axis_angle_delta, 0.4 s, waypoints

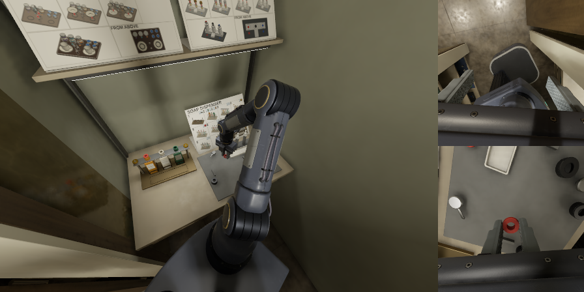R 363 -454 114, -1 -1 -100, -99 -10 1, 24. L 169 385 390, 0 0 -100, 82 -57 0, 110. Base. Head -45 48. Camera 26 -56 779, 47 -47 -75, -71 -70 0

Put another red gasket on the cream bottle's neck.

right position: 10.3 10.1 3.8; rotation: 0.05 -0.06 1.00 1.3; gripper: 0.0
left rotation: -0.82 0.57 0.00 0.1
